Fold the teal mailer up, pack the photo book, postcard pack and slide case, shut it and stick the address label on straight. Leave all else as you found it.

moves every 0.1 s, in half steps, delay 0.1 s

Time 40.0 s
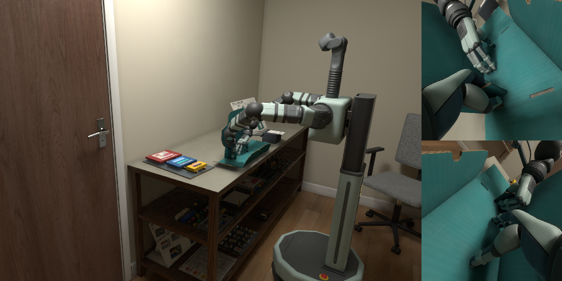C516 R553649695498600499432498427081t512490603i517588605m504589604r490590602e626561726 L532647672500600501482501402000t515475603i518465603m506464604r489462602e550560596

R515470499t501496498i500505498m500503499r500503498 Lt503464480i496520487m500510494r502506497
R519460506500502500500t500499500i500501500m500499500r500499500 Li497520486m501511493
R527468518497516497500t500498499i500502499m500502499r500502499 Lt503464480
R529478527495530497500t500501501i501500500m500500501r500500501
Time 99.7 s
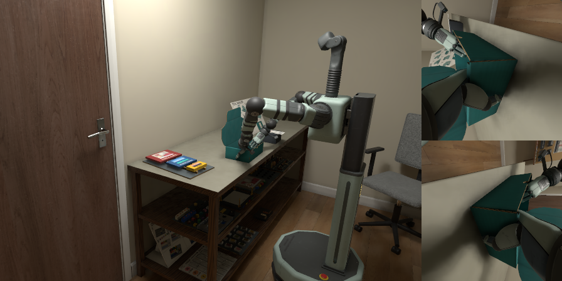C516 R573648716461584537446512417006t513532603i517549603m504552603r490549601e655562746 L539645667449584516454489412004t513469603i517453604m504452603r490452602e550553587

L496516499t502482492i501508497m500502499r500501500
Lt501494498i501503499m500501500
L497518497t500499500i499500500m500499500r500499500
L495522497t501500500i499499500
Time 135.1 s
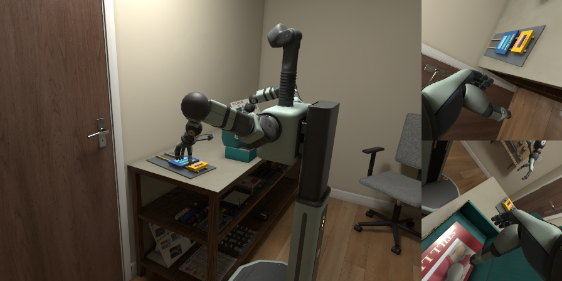C516 R549619682502600504440504420081t512491604i518588605m503588605r490588602e611539669 L469611561500600500556500417068t513501605i518420605m504420605r489420602e485533475

R484480445498536502500t500497499i500502499m500503499r500503499 L528518611500486500500m500499500e476464663
R485478441498534502500i500503499m500503499r500503499 L527518609502488500500t500502500i500499500m500499500
R483478441498534502500t500494497i500507497m500507497r500507497 L525518608502488500500m500499500
R482478443500536502500t500498499i500502499m500502499r500501500 L525518608502486500500t500501500i500498500m500498500r500499500
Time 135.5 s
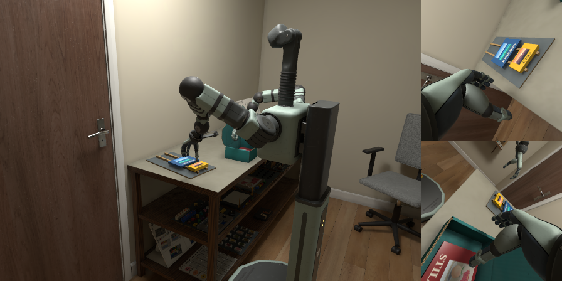C516 R546615671502600502422503438081t512489603i518591604m503591605r490591601e623544668 L474615586500600500564500423071t513503605i518419605m504419605r489419602e480524509

R484480443497536503500t500496498i500503498m500503498r500503498 L525518608500486500500
R484480443497534503500t500499499i500500499m501500500r500501500 L525518608500486500500t500501500m500498500r500498500
R484480443498534502500t500496498i500504498m500504498r500504498 L525518608502486500500i500499500
R486480445498532502500t500493496i500507496m500507496r500507496 L523516599502488500500e536538596
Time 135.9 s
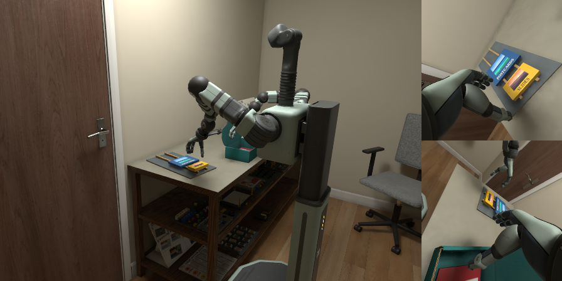C516 R542612659501600501408501460081t512485601i518593602m503594603r489595600e630549666 L479619610500600499571500430074t513504604i518417605m504417605r489417602e485525539

R490486463500522502500t501490494i500510494m500510494r500508494 L515508563
Rt500489492i500511492m500511492r500510493
Rt500491494i500509493m500509493r500508494
Rt500495495r500507495
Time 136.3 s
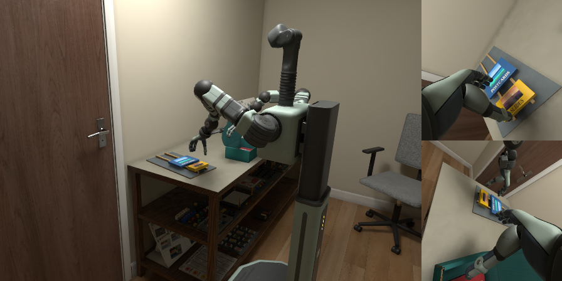C516 R540610654500600500404500473081t513474594i518604595m503605596r489604593e630549666 L482620621500600500574500433075t513504604i518417605m504417605r489417602e490530552

Rt500497497
Rt500499498r500502498 L500500498
L500506498
L498536500500498500500
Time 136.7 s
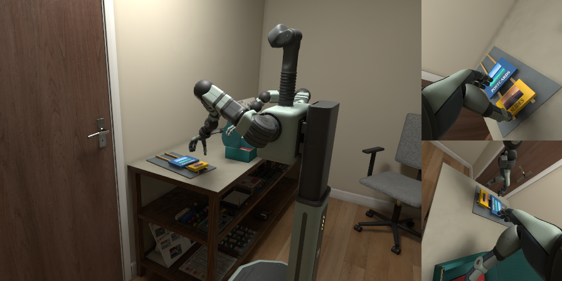C516 R540610654500600500404500472081t513470591i518608592m503609593r489609589e631549666 L482620621500600500574500433075t513504604i518417605m504417605r489417602e490530552

L496566499
L498576502500498500500
L498566502
L498548498502498500500
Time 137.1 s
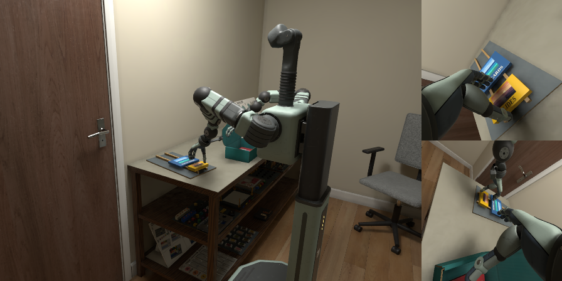C516 R540610654500600500404500472081t513470590i518608592m503609592r489610589e631549666 L481634622500600500575500434075t513504604i518417605m504417605r489417602e489538556

L501530496
L501522496
L500518498
L500512498
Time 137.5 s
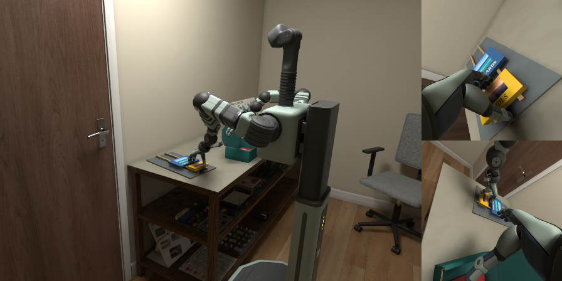C516 R540610653500600500404500472081t513470590i518608592m503609592r489610589e631549666 L481641621500600500576500435075t513504604i518417605m504417605r489417602e489544558

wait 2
Lt500498500i500502500m500502500r500501500
Lt500495500i500506500m500505500r500504500
Li500505500
L500498498t500495501m500501500r500504500
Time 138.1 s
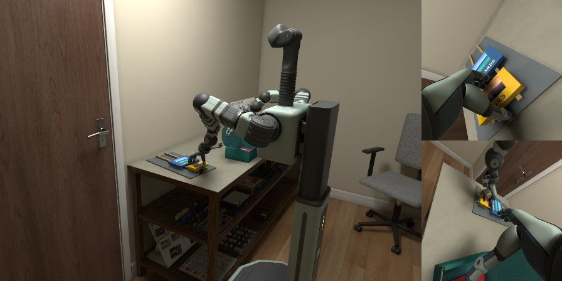C516 R540610653500600500404500472081t513470590i518608592m503609592r489610589e631549666 L481642622500600500576500434071t513502605i518419605m504419605r489418602e489545558

Lt500499500i500501500m500501500r500500499
Lt500497500i500504500m500504500r500503500
Li500505500m500505500r500505500
Lt500497500m500505500
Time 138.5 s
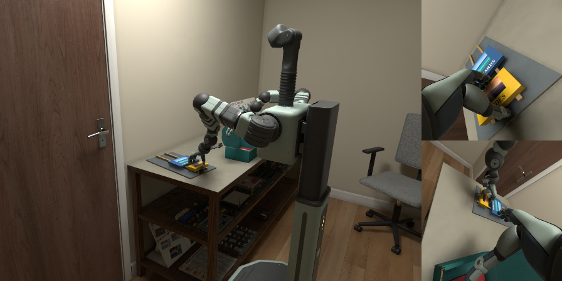C516 R540610654500600500404500472081t513470590i518608592m503609592r489610589e631549666 L481642622500600500576500435063t513498605i518423605m504422605r489421602e489545558

Lt499500500i500501500m500501500r500504500
Lt500494500i500504500m500502500
Lt500500499i500501500
Lt501500500i500501500m500501500
Lt500494500i500505500m500502500r500505500
Lt500487500i500508500m500504500r500506500
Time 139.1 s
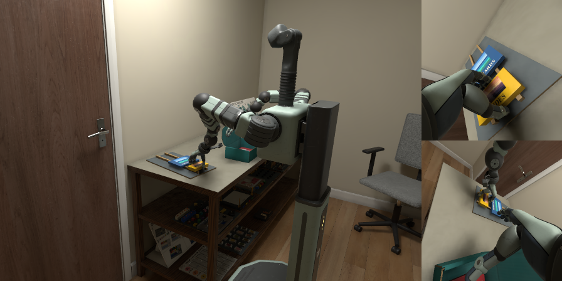C516 R540610653500600500404500472081t513470590i518608592m503609592r489610589e631549666 L481642622500600500576500435056t513495604i518428605m504427605r489427602e489545558

Lt500485500i500509500
Lt501485499m500504499r500502500
Lt501482498i500511499m500505499r500502500
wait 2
Li499511499
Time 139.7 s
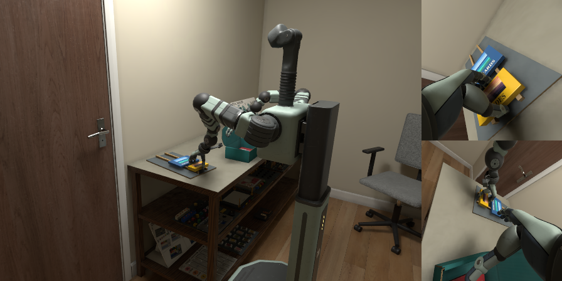C516 R540610653500600500404500472081t513470590i518608592m503609592r489610589e631549666 L481642622500600500576500434051t513493605i518430605m504429605r489429602e489545558

hold
hold
L500484498
L500472498
L500462498
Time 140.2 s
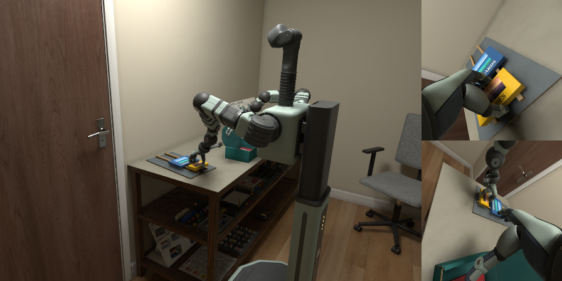C516 R540610654500600500404500472081t513470590i518608592m503609592r489610589e631549666 L480640622500600500576500434051t513493605i517430605m504429605r489429602e489544558

L501456496
L499442496
L498428498
L499416494e504452474
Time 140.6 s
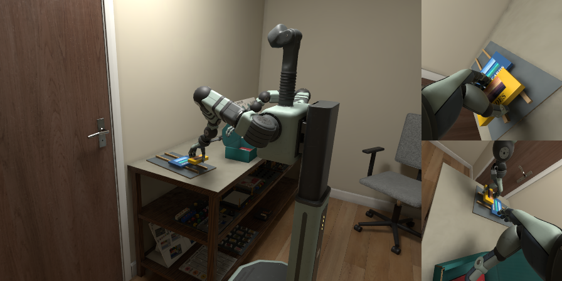C516 R540610654500600500404500472081t513470590i518608592m503609592r489610589e631549666 L480630622500600501576500435051t513493605i517430605m504429605r489429602e490537556

L497416485498502500500e500452465
L493436457498510500500
R495500495500502500500 L489460432500520500500t499483498i500511499
R461504489500514500500e455470508 L483478410500526500500
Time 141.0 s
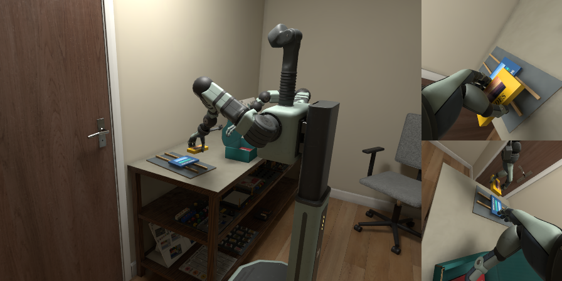C516 R540610654500600500404500472081t513470590i518608592m503609592r489610589e631549666 L480615616500600500572500431051t513493605i517430605m504429605r489429602e489527547

R425508485500526498500 L482488399500530500500
R406512481500534498500 L483492396500530498500
R404514480500536500500 L484492398500528498500
R406514481500534502500 L486490398500528500500
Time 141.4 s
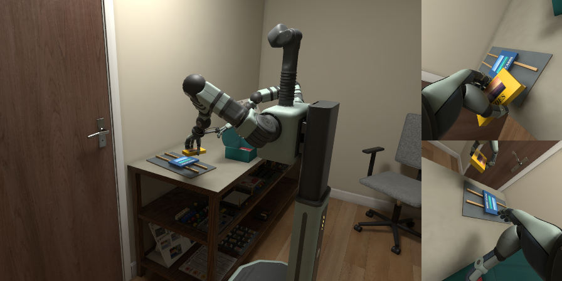C516 R525612651501600500400501491081t513470590i518608592m503609592r489610589e615538668 L476612595500600500556500417051t512493605i518430605m504429605r489429602e481523523

R407512483500534502500 L486488398500530500500e491528359
R405512483500536502500 L486490398500530500500e502540355
R406514481500536500500 L484490398500530500500
R406514481500534500500 L482490398500530500500
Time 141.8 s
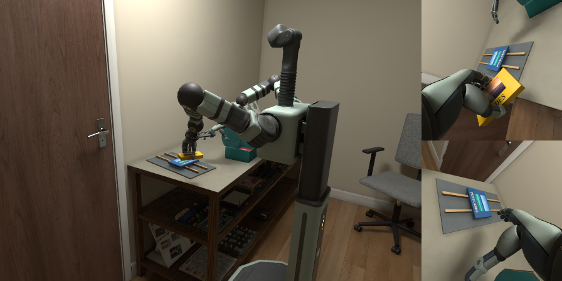C516 R504616647501600500401501517081t513470590i518608592m503609592r489610589e589531665 L473611574500600500537500407051t512493605i518430605m504429605r489429602e480528493

R406512481502534500500 L482490398500530500500
R407512483502534502500e391516449 L484492398498530500500
R407514483500534502500e398526444 L486490407498528502500
R409514486500534500500e402532435 L493494441498516502500
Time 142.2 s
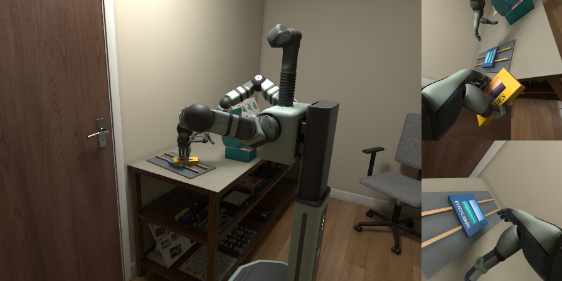C516 R486618643500600500407500537081t513470590i518608592m503609592r489610589e565531655 L470609555500600501518501402051t512493605i518430605m504429605r489429602e488541466

R409514487500534500500 L499498479498506500500
R409514487500534500500 L500498498
R415514487502532500500 Lt501483498
R449506490502520502500
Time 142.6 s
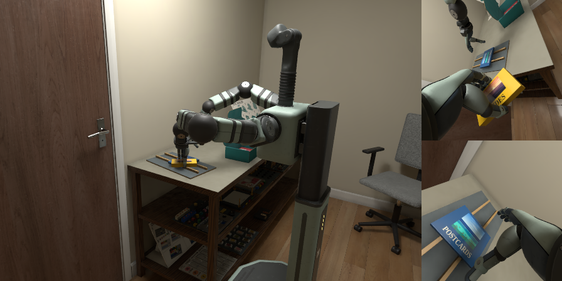C516 R464622639501600499421501562081t513470590i518608592m503609592r489610589e545539639 L468609548500600500510500401051t512493605i518430605m504429605r489429602e491547460

R484500496502508502500
hold
R505498503
hold
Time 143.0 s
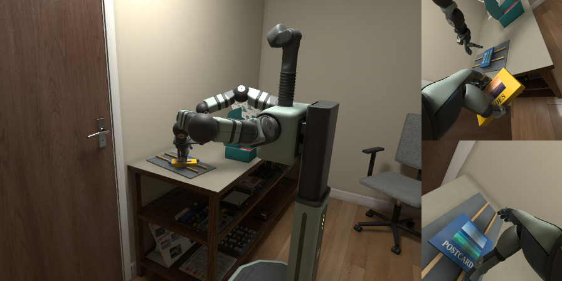C516 R459623638500600500425500567081t513470590i518608592m503609592r489610589e539543632 L469609547500600500511500401051t512493605i518430605m504429605r489429602e491547460

hold
R504536501
R505572503
R505584505
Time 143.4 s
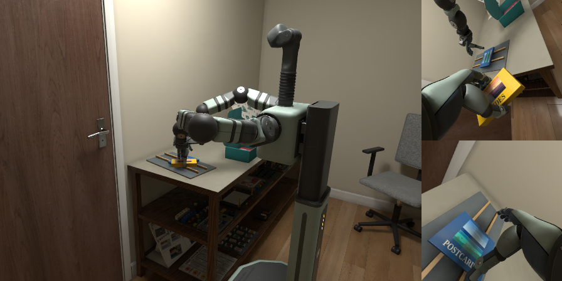C516 R459628638500600500425500566081t513470590i518608591m503609592r489610589e538545632 L468609547500600500511500401051t512493605i518430605m504429605r489429602e491547460

R503572507
R503550503
R504532499
R504522501
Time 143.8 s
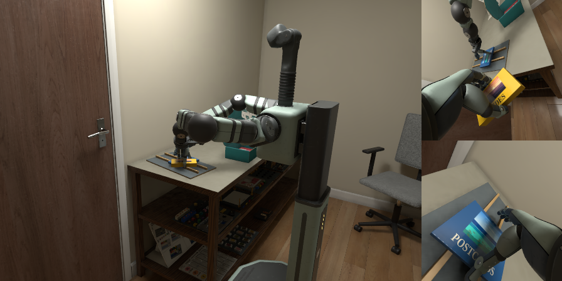C516 R459642639500600500425500566081t513470590i518608591m503609592r489610589e536555631 L468609548500600500511500401051t512493605i518430605m504429605r489429602e491547460

R504520501
R504512501
hold
hold
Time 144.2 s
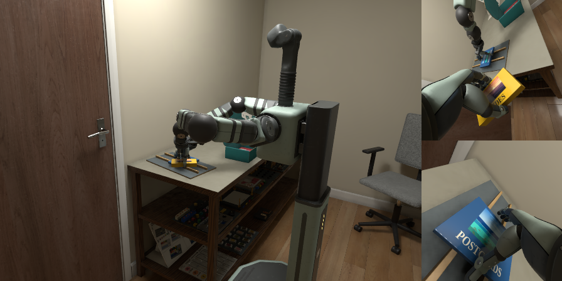C516 R459645639500600500425500566081t513470590i518608591m503609592r489610589e536558631 L468609548500600500511500401051t512493605i518430605m504429605r489429602e491547460

Rt500502502i500498502m500498502r500498501
Rt500505504i500495504m500495504r500495504
hold
Rt500503502i499497501m500499500
Rt500505503i499497501m500499500r500495504
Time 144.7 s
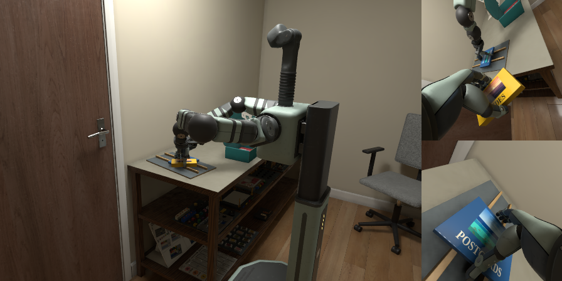C516 R459645639500600500425500566081t513474593i518604595m503605596r489606592e536558631 L468609547500600500511500401051t512493605i518430605m504429605r489429602e491547460

Rt500503502i500499500m500500499 Lt502483498
Rt500503502i500499501
Rt500502502i500499501m500499501r500498501
Rt500502501m500499501r500498501
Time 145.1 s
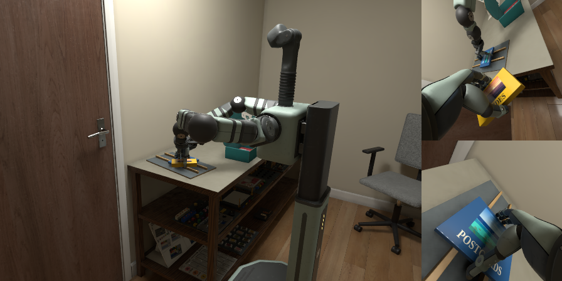C516 R459645639500600500425500566081t513477595i518602595m503605595r489601596e536558631 L468609547500600500511500401051t514493604i518430605m504429605r489429602e491547460

Rt500503501i500498501
Rt500504502i500498502m500498502r500498502
Rt500504502i500497502m500497502r500497502
Rt500504503i500497502m500497502
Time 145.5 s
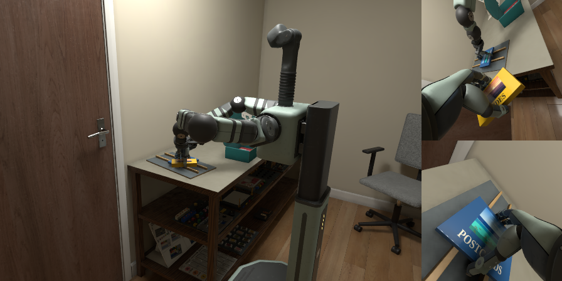C516 R459645639500600500425500566081t513479597i517600597m503603597r490599597e536558631 L468609547500600500511500401051t514493604i518430605m504429605r489429602e491547460

Rt500506503i500496502m500496502r500497501
Rt500507503i500496502r500498501 Lt500483498m500504500r501503499
Rt500508503i500495502m500497501
Rt500509503i500495502m500497501
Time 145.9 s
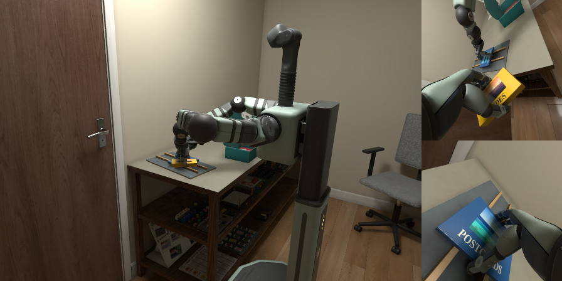C516 R459645639500600500425500566081t513481598i517598598m503599599r490598598e536558631 L468609547500600500511500401051t514493604i518430605m504429605r490430602e491547460

Rt500510504i500494503r500497501
Rt500511504i500493503m500497501
Rt500512504i500492503r500496501
Rt500513505i500491504m500496502r500497501
Rt500514505i500491504
Rt501516505i500490504 Lt499483498
R502498500t501518505i500489504m500495501
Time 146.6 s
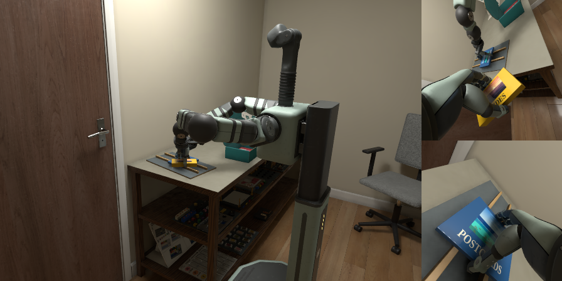C516 R459645639500600500425500566081t512482599i518597599m503597600r490597598e536557631 L468609547500600500511500401051t514493604i518430605m503429605r490430602e491547460

R502486500
R502472500
R502458500
R504450499
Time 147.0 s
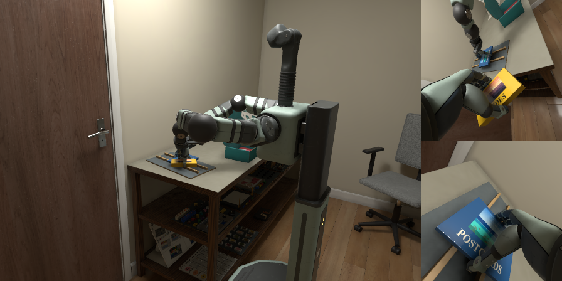C516 R459642639500600500425500566081t514483599i518597599m503597600r490597598e536556631 L468609548500600500511500401051t513493604i518430605m503429605r490429602e491547460

R504432499
R504418499t499518505i499488504m500495502r500496502
R509412496e515454507
R521416488e522450511
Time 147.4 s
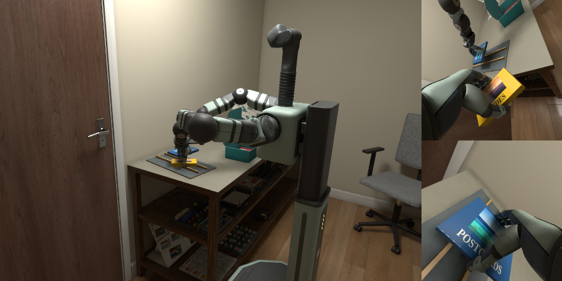C516 R459627639500600500425500566081t513483599i517597599m503597601r489597598e538546632 L468609547500600500511500401051t513493604i518430605m503429605r490429602e491547460

R547440472500496500500
R573468457500494500500t499518505i500489504r501495502
R588486448500492500500
R592490445500492500500
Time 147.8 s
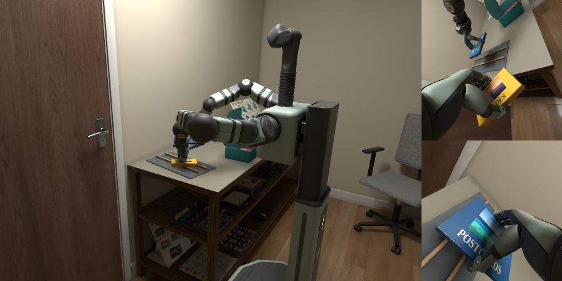C516 R470617632500600500423499564081t513483599i517597600m503596601r490596599e544535636 L468609547500600500511500401051t513493604i518430605m503429605r490429602e491547460

R593492443498494500500
R595494444498494498500
R595494444500492498500e516478502
R592494445500492500500
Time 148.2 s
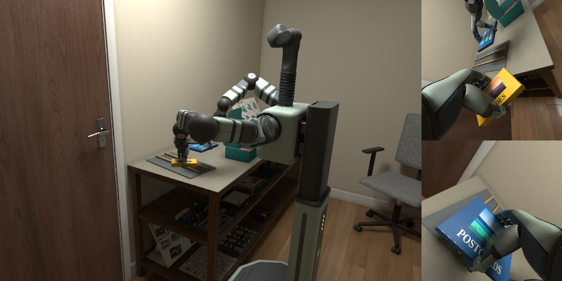C516 R490615621500600500420500560081t513483599i517597600m503596601r490596599e551528639 L468609547500600500511500401051t513493604i518430605m503429605r490429602e491547460

R593494443500494500500
R588494446500494498500e503456458
R557496468500496498500e504464464
R523498487
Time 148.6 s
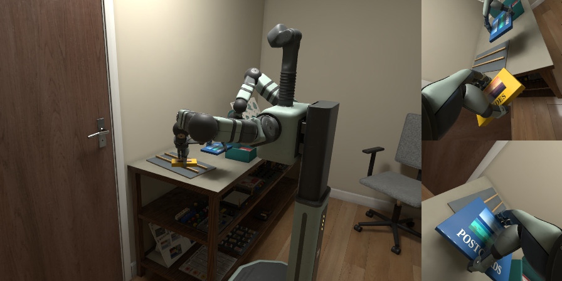C516 R508614609500600500417500556081t513483599i517596600m503596601r490596599e553521635 L469609547500600500511500401051t513493604i518430605m503429605r490429602e491547460

hold
hold
Rt498518505m501496501r500494502
hold
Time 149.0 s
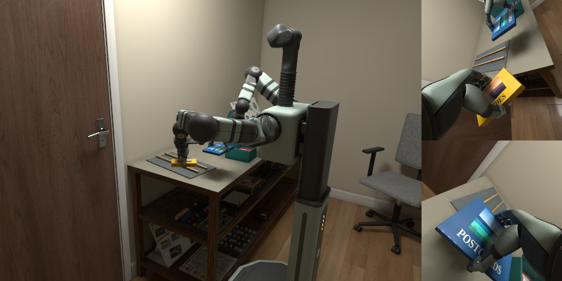C516 R509614609500600500417500556081t513483599i517597600m503596601r490596599e553519633 L468609548500600500511500401051t513493604i518430605m503429605r490429602e491547460

hold
R504496499
R504498501 Li500510499r499503500
hold
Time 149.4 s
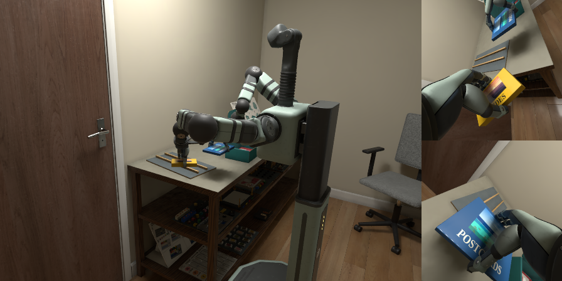C516 R509614609500600500417500556081t513482599i517596600m504596601r490596599e553519633 L468609547500600500511500401051t513493604i518430605m503429605r490429602e491547460

hold
hold
B500498500
B499492501
B497483502
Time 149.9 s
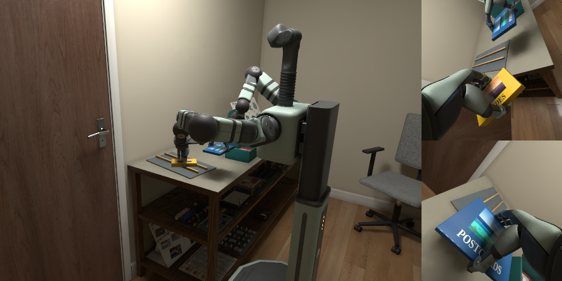C516 R509614609500600500417500556081t513482599i517596600m504596601r490596599e553519633 L469609548500600500511500401051t513493604i518430605m503429605r489429602e491547460

B495473502
B494464503
B493456504
B491449505
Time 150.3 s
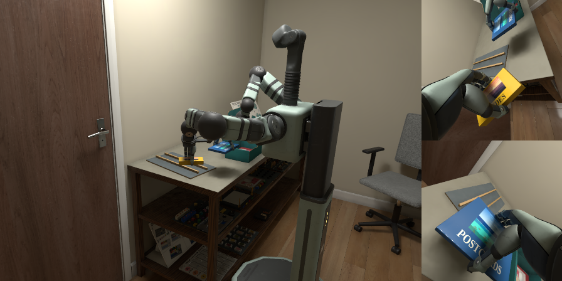C516 R518614618500600500417500555081t513482599i517596600m504596601r490596599e560519641 L477609556500600500511500401051t513493604i518430605m503429605r489429602e499546467

B490444505
Rt500517505m500496501 B490439505
B489434506
B488431506
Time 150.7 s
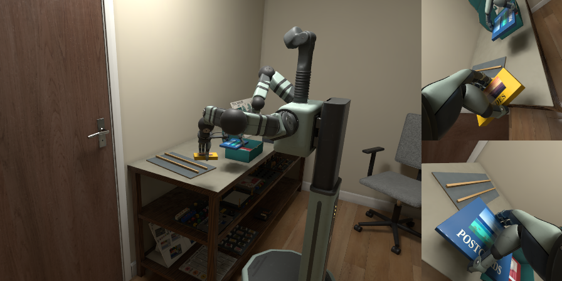C516 R533614635500600500416500554081t513482599i517596600m504596601r490596599e575519657 L494609572500600500513500401051t513493604i518430605m503429605r489429602e516546483

B488430506
B489430506
B489430506
R500498498 B489432506
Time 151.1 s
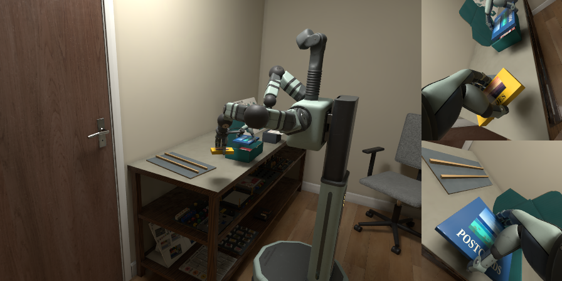C516 R553614656500600500415500552081t513482599i517596600m504596601r490596599e593519679 L515609593500600500515500401051t513493604i518430605m503429605r489429602e538547504

B489437506
B490442506
B491447505
B492454504
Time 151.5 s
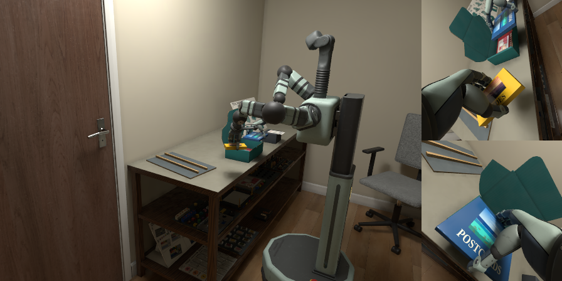C516 R569614675500600500414500551081t513482599i517596600m504596601r490596599e610519699 L532609611500600500517500401051t513493604i518430605m503429605r489429602e558547523

B493461503
B495470503
B497479502
B498489501
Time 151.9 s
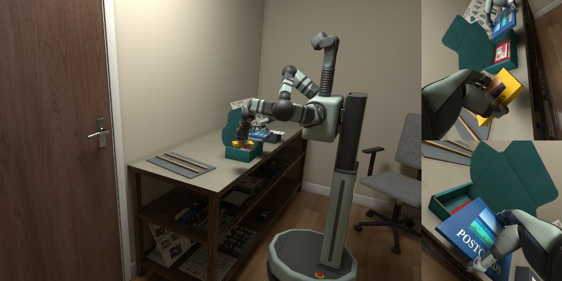C516 R579614686500600500413500550081t513482599i517596600m503596601r490596599e620519712 L543609622500600500517500402051t513493604i518430605m503429605r489429602e570547535

Rt498517505r501493502
hold
hold
hold
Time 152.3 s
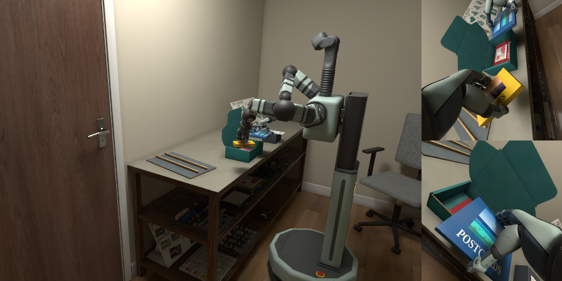C516 R579614687500600500413500550081t513482599i517596600m504596601r490595599e622519714 L543609623500600500518500402051t513493604i518430605m503429605r489429602e572547537

hold
R464502512
R422508517
R403512521
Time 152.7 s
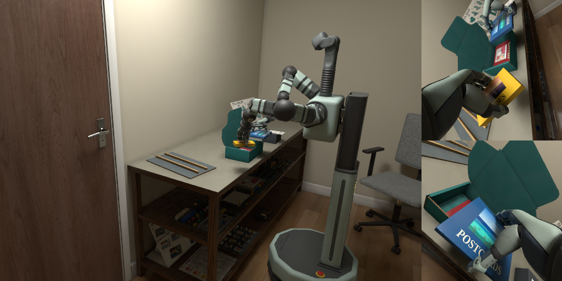C516 R574615688500600500413500550081t513482599i517596600m504596601r490595599e621520714 L544609623500600500518500402051t513493604i518430605m503429605r489429602e572547537

R407514522500498500500
R424526518500498502500
R448542513
R474564506
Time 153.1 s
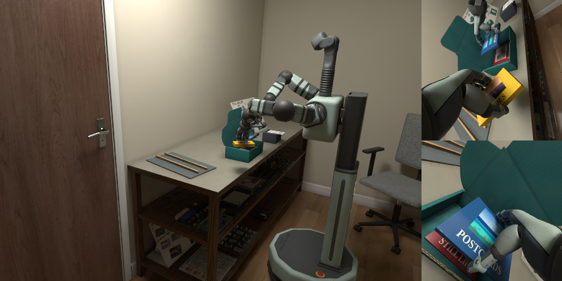C516 R556620692501600500413501549081t513482599i517596600m504596601r490595599e616527715 L543609623500600500518500402051t513493604i518430605m503429605r489429602e572547537

R493580503e469564501
R502588502
R503580503
R504556501
